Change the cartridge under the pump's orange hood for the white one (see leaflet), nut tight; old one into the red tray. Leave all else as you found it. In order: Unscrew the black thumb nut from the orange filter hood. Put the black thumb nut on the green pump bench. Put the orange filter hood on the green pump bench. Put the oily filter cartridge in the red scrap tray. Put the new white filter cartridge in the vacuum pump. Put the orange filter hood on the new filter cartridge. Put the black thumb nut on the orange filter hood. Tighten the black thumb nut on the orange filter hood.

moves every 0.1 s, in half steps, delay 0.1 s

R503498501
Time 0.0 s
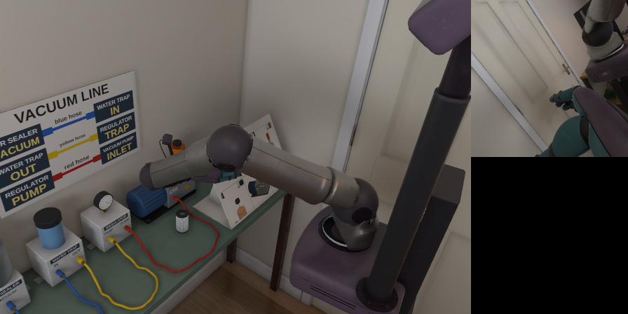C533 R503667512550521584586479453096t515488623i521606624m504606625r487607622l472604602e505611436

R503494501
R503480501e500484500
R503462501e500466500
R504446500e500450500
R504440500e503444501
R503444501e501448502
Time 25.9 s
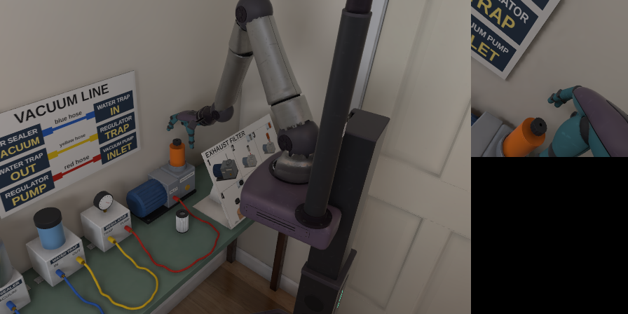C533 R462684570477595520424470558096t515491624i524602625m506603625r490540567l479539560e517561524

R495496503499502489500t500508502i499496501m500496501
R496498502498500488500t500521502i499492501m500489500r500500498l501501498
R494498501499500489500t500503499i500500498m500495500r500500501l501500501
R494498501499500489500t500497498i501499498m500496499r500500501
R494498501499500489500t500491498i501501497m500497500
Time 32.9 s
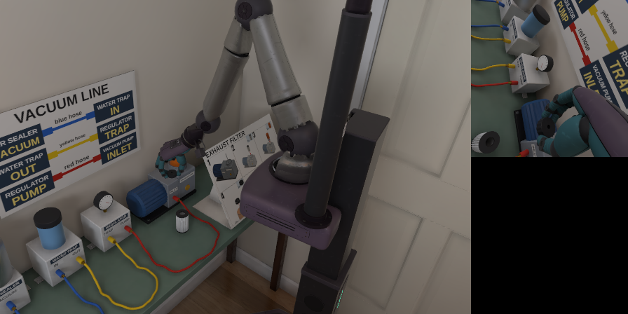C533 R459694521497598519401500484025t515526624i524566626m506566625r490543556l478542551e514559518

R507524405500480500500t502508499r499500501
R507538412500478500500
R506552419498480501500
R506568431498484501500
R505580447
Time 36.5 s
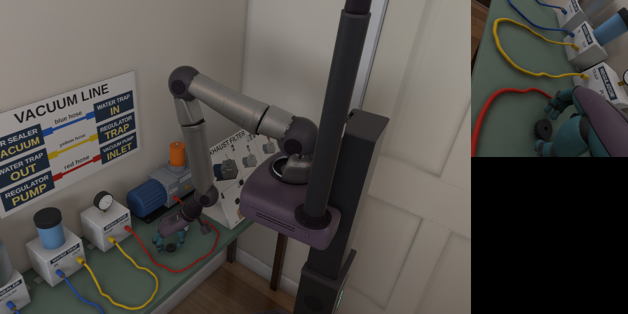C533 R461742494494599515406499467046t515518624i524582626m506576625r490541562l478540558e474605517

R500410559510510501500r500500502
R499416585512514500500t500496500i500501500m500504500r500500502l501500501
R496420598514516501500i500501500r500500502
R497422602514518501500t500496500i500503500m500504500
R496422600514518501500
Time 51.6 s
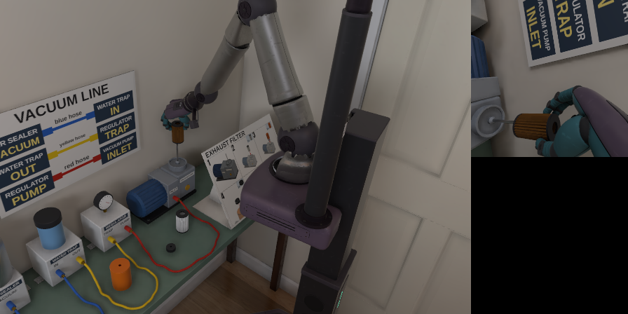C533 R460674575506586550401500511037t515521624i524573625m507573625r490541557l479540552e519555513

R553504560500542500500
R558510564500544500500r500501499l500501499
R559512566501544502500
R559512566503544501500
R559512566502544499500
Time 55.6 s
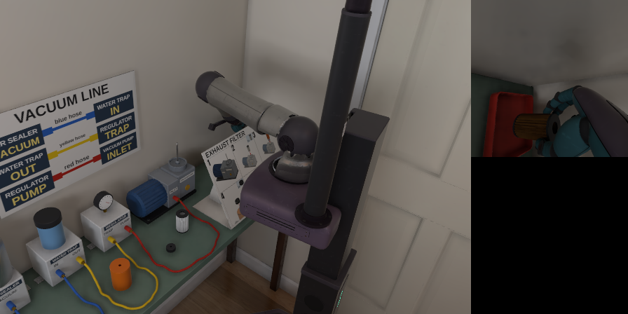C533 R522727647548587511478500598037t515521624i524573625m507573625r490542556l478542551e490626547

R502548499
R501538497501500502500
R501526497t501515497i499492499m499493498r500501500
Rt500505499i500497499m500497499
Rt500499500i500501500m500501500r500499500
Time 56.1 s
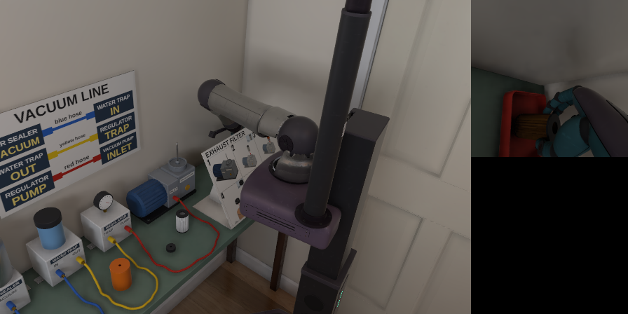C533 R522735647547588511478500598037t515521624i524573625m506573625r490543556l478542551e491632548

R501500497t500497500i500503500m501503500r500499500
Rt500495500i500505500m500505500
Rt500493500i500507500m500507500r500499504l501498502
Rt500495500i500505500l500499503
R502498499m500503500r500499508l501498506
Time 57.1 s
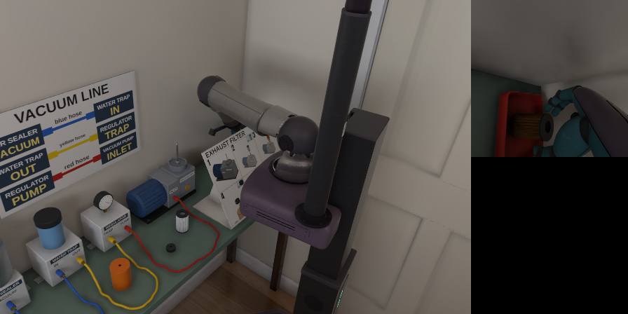C533 R522728646547588511478499598057t515511624i524583625m507583625r490540565l478539558e490625547

R476384470l500500501
R467384456l500500501
R461388446
R458392441
R453400435e462438409
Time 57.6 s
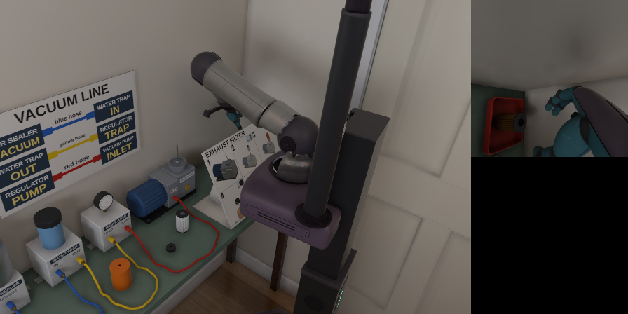C533 R514702637547588511478499598058t515510624i524583625m507583625r490540566l478540559e485603535

R448410430499500498500e463446404
R445424425499492498500e475444409
R446440422499482498500e495432421
R445454421498470501500e515420432
R443464417498462501500e533412443
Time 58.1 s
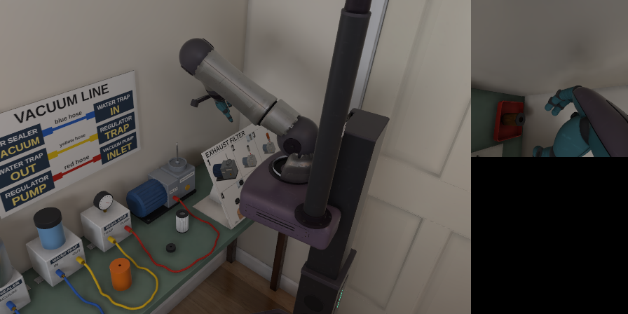C533 R502685620546588516468499595058t515510624i524583625m507583625r490540566l478540559e482587515

R439474413498458501500
R436480408498456501500
R431484403498454501500
R430486401498454501500
R431488399498456501500
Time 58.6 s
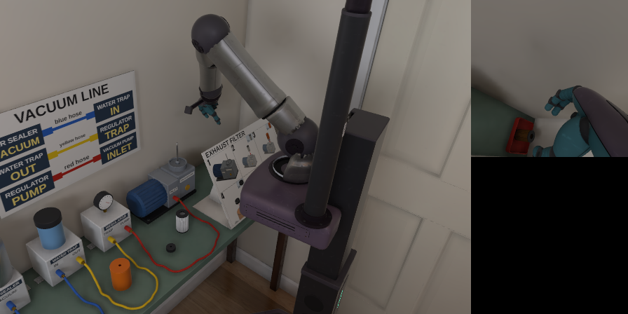C533 R486681599537588530437500578058t515510624i524583625m507583625r490540566l478540559e492569504

R431490399498456501500
R432490400498456501500
R433488402498456501500
R439490401498456501500
R445492400498454501500
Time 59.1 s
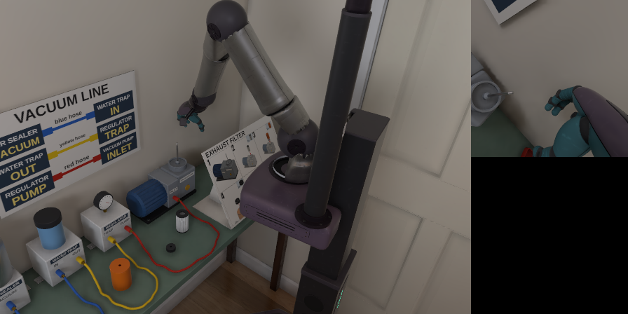C533 R469678577525588541414500551058t515510624i524583625m507583625r490540566l478540559e502560497

R456496399498454501500
R467498397498456501500
R479502391497462499500
R487504384498468501500
R500510379498472501500
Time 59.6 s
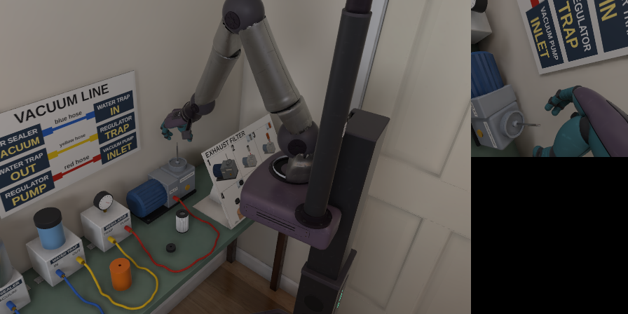C533 R461678552510588546402501521058t515510624i524583625m507583625r490540566l478540559e510554492

R514514376498474501500
R529518377497474499500
R535520381498474501500
R538534386498472501500
R537550393498472501500
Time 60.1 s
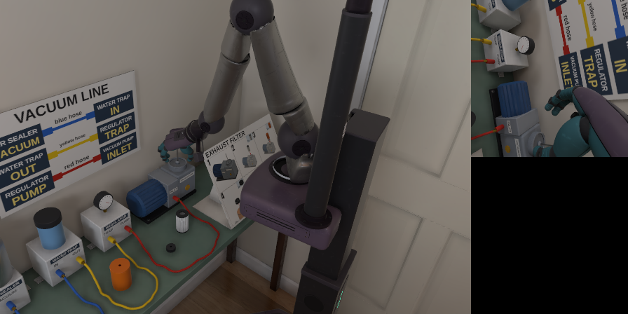C533 R466683524500589546400500500058t515510624i524583625m507583625r490540566l478540559e513552484

R530576413497474499500
R522596436497480499500
R515616460498484501500
R510622481500486500500
R507622496500486500500
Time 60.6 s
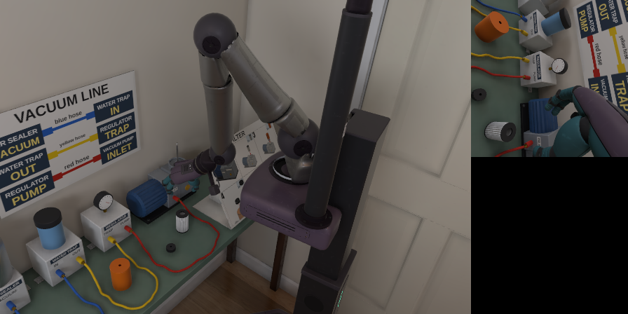C533 R470705510493589545401500484058t515510624i524583625m507583625r490540566l478540559e486572482

R505614504498488501500
R502592512
R501564515
R500534512
hold
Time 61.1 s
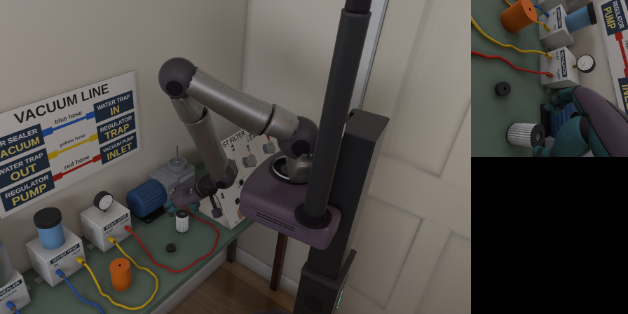C533 R469724512490589544402500479058t515510624i524583625m507583625r490540566l478540559e471595487

hold
R503498501
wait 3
R504498503
hold
R504500503
R504500503
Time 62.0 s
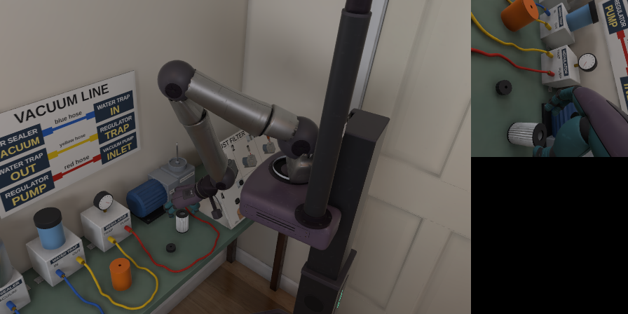C533 R469724513490589544402500479058t515510624i524583625m507583625r490540566l478540559e471596487

hold
hold
hold
R501512511t500504500i499498500m500499500
R500524521500498500500t500508500i499496500m500496500r500500499l501500499
R497538529t500504500i500498500m500498500r499500500l501500500
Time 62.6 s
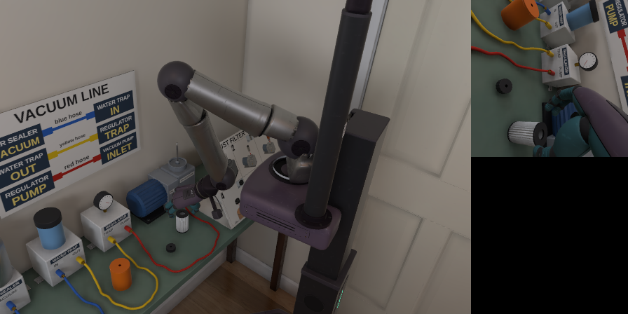C533 R469727514490589544402500478054t515513624i523582625m507582625r490540566l478540559e470598489

R497542527t500509499i500495500m500495499r500500498l501500499
R497538524t500502500i500498500m500499500r500500501l500500501
R499530519t500507500i500496500m500496500r500500499l500500499
R500520512t500502501i500495500m500496501r500500501l500500501
R501512506t500503500m500495500
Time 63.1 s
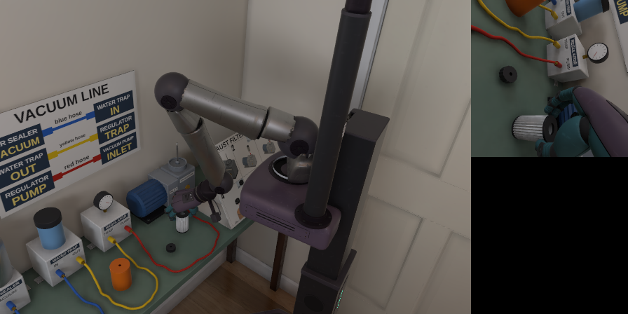C533 R468735519490589544402500478041t515521624i524577625m507577625r490540565l479540558e467607494

R502506504t500503500i500495500m500495500r500500501
Rt500499500i500495500m499500500
Rt500504499i500498499m500498499
R503500501t501513497i500496499m500494498r500500498l500500498
Rt502521495i499493498m500491497r500500497
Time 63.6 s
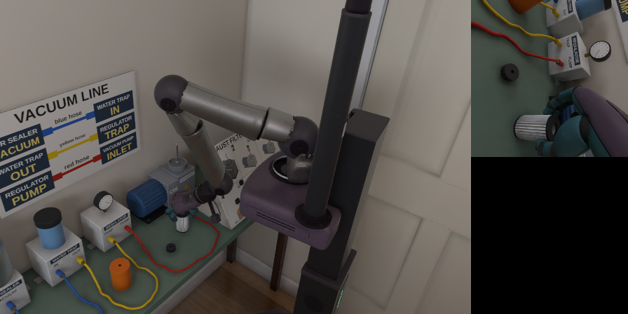C533 R468736520490589544402500478038t515521624i524573625m506575625r490540566l479540559e467608494

Ri499492499m500491498l501500497
Rt502519496i499491499m500490498r500500497
R503494501r500500497l501501498
R503474501l500500498
R502448504m499490497r500500497l500500498
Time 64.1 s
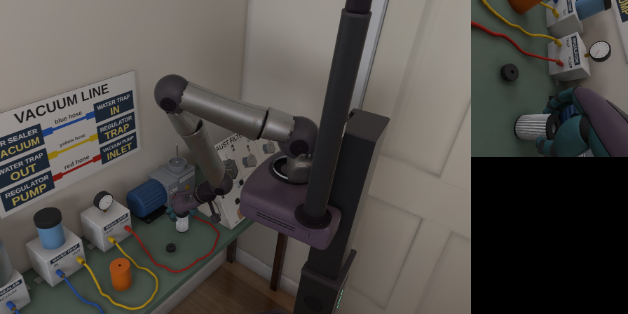C533 R468734520490589544402500478036t516523624i524573625m507575625r490540561l479540555e468606494

R499418514502502499500
R497398527500506500500r500501497l500501498
R493388545500510500500
R490388558500512500500
R491390567500512500500t501519495i499491498r500501498l500501498
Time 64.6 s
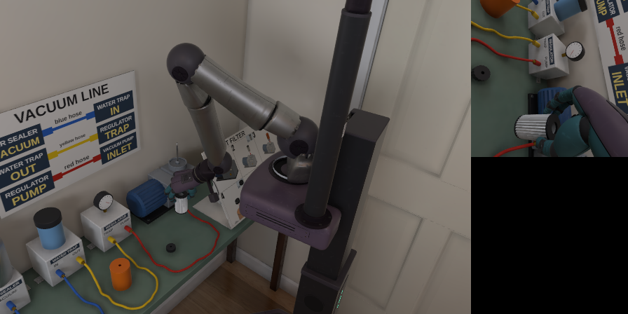C533 R467712527492589545401500483036t516523624i524573625m506574625r490541558l479541553e480581495

R489390568500514500500
R488392570500514500500
R487394573500514500500r499501499
R487400580500514500500
R486408587500514500500
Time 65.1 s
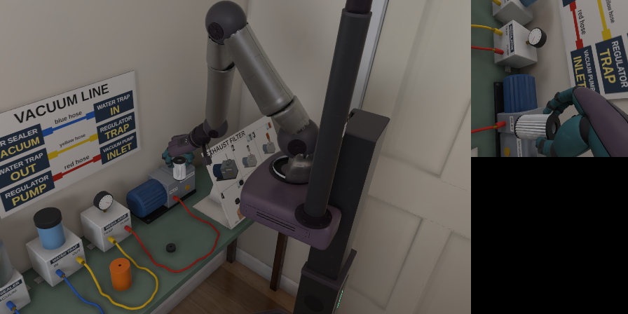C533 R464688543497589545400500493036t516523624i524573625m506574625r490542556l478542551e504558497

R482420596500514500500
R481432604501514502500
R483444610501514502500
R482458605501512502500
R487484580500508500500
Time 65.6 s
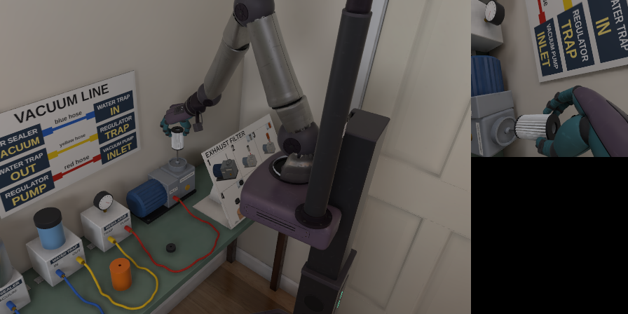C533 R459674566502589546400500504036t516523624i524573625m506574625r490542556l478542551e517553506

R493508549
R498516522502502499500
hold
hold
hold
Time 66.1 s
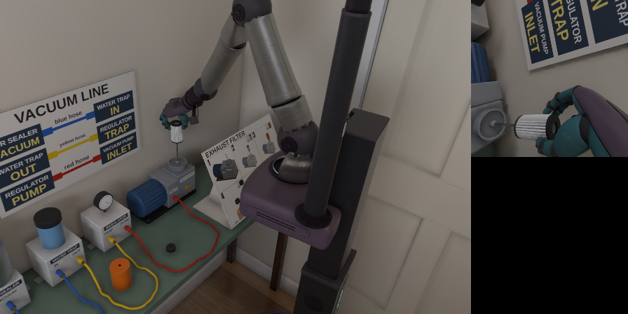C533 R458675573503589546400501506036t516523624i524573625m506574625r490542556l478542551e515555510

hold
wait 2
Rt500518495r500501500
hold
hold
R503516496496500502500
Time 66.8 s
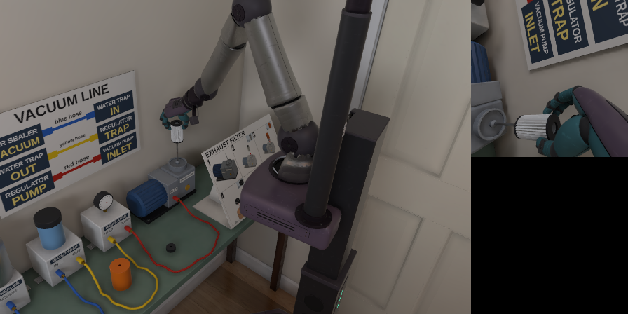C533 R458675573503589546400500506036t515523624i524572625m506574625r490543556l478542551e514556510

R504534495495500503500
R503556496
R502570499
R502576499
R504574500500500500500
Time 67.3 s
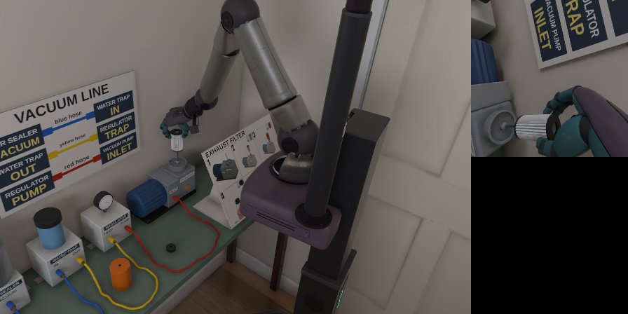C533 R458688572502590544400500506036t515523624i524572625m506574625r490543556l478542551e504563514

R504558500
R504542500
R502528499
R502524499
R502522499
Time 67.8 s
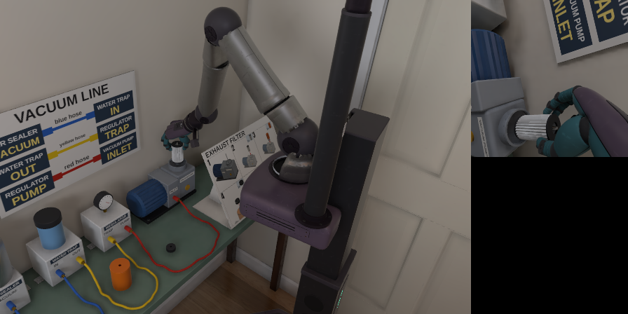C533 R458698572502590544400500506036t515523624i524572625m506574625r490543556l478542551e496570517

R503520501
R503512501
hold
hold
Rt502514497i499493499m500493498
Rt501505499i500498499m500497499
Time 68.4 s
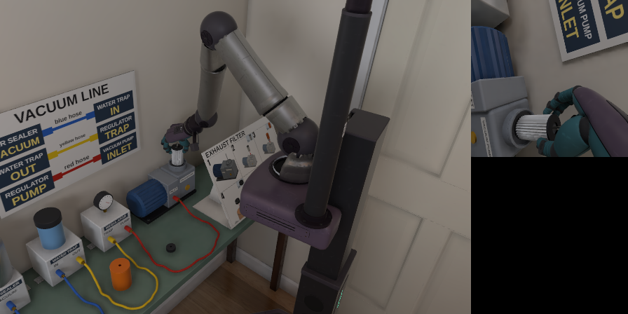C533 R458701572502590544400499506038t514521624i524573625m506575625r490543556l478542551e495572517

Rt500499500i500501500m500501500
Rt500497500i500503500m500503500
Rt500495500i500505500m500505500
Rt501492500i500508500m500507500r500498503l501498502
Ri500505500m500504500r500497504l501498505
Rt501496500m500501500r500498506l500499504
R501496497t500498500i500501500m501500500l500499503
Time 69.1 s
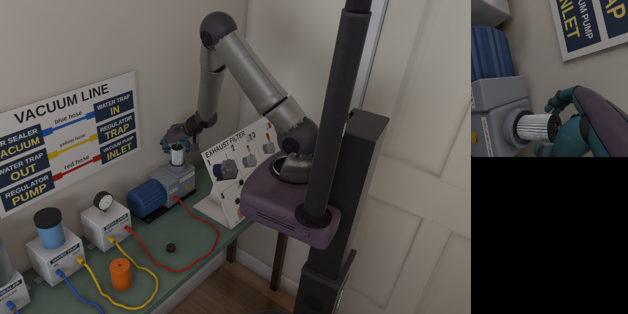C533 R458701572502590544400500506053t515513624i524580625m506581625r490540560l479540555e494573518

R500476488l500500502
R500454475t500497500i500503500m500503500r500500502
R499432453500498500500r500500502l500500502
R498428430500494500500t500497500i500503500r500500502
R497454406500486500500r500500502l500500502
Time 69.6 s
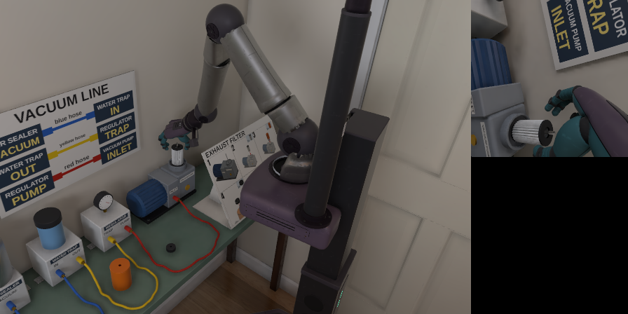C533 R457691565502590544400499505058t515510624i524583625m506584625r490540564l478539558e501564510

R496492388501478502500i500502500m500501500r500500502
R496520379501474502500l501500501
R496530377502474499500t500499500m500502500
R496532377502474499500i500501500e466516441
R497532374501472502500t500498500i500501500e465518440
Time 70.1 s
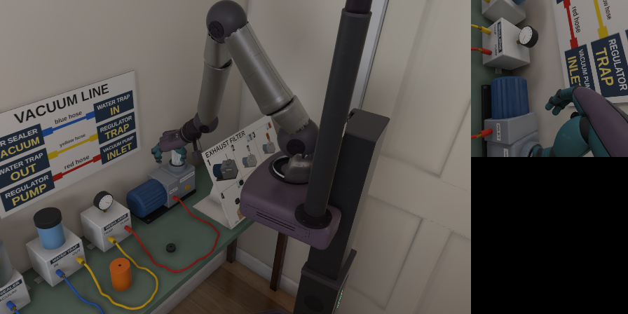C533 R456693538493589545401499486061t515509624i524585625m506585625r490540566l479539559e498562497

R495532375501472502500
R492532377501472502500t500498500i500502500m500501500
R490532378500472500500
R487532380500472500500m500502500
R484534379501472502500t500499500
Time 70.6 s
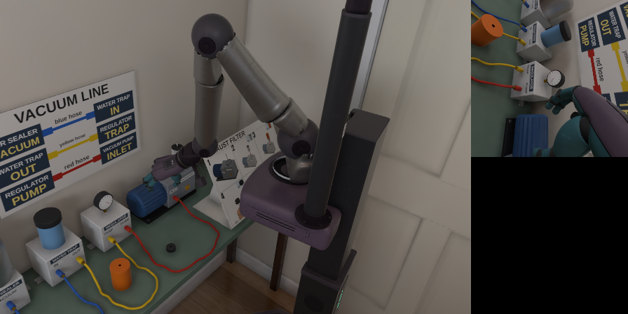C533 R453701509483589543406499465065t515507624i524587625m506587625r490540566l479539559e491568483

R480534381503474501500t500498500i500501500m500502500
R476534381503474501500
R472534383501474502500i500502500
R470534382501472502500
R468534383501472502500t500499500m500501500
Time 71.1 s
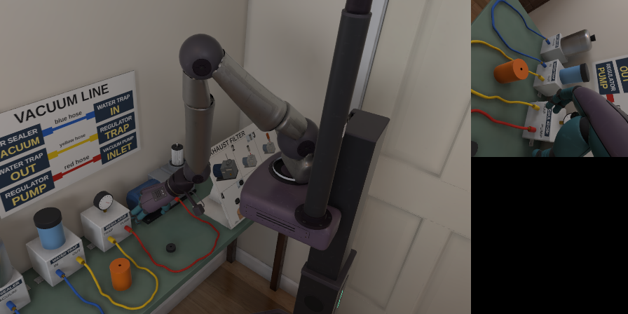C533 R446709482474588540416499446068t515505624i524589625m506588625r490540566l479539559e486575467

R466534384500472500500i500501500
R465536387500472500500t500498500i500501500m500502500
R463538395501474502500
R463542408501476502500
R470544441500484500500
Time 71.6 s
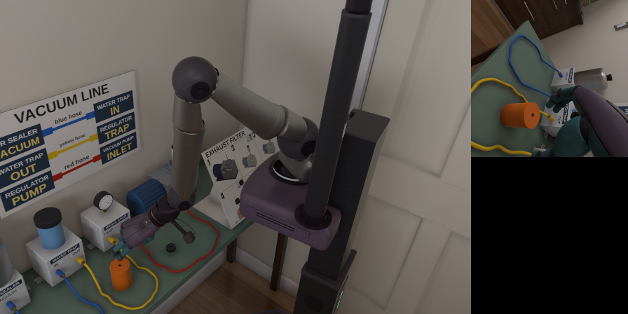C533 R437718456466587534429500429071t515504624i524590625m506590625r490540566l479539559e484584455

R478542476
R489528497
hold
hold
hold
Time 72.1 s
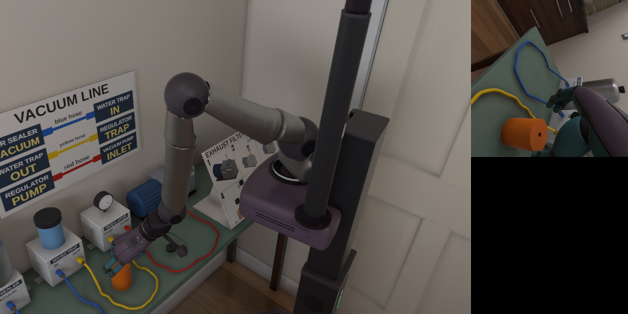C533 R434724453465588533432500427072t515504624i524590625m506590625r490540566l479539559e480590453

hold
hold
R501498502
hold
hold
R504498503
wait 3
R497512506501498502500t500501500i500499500m500499500
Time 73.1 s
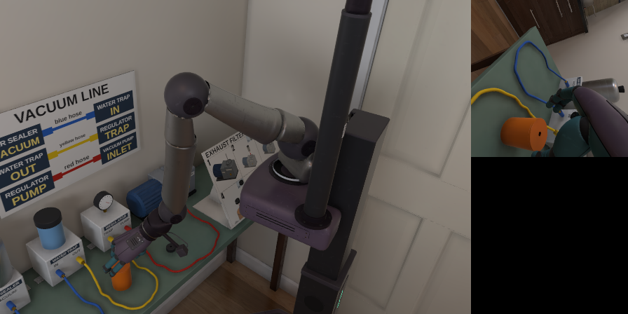C533 R434724453465588533432500427072t515503624i524590625m506590625r490540566l479539559e480590454

R492526514t500502500
R485538519t500507500i500496500m500497500e478544498
R485542519t500503500m500496500e478546501
R486538517501500502500t500507500i500496500r500500499e480542502
R491530512i500495500m500496500r500500501
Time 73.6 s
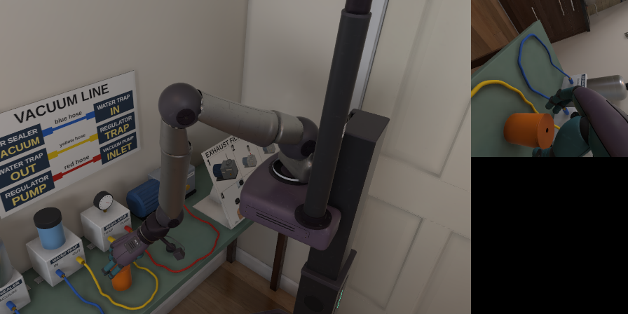C533 R430732457464587533432500426063t515508624i524586625m506586625r490540566l479539559e476598454

R493520508t500505500i500494500m500495500r500500501
R496510505t500504500i500495500
R499504503t500504500i500495500m500495500
Rt500499500i499500500m500495500
Rt501500500i500499500m501500500r500500499
Rt501509500i499496500m500498500r500500498
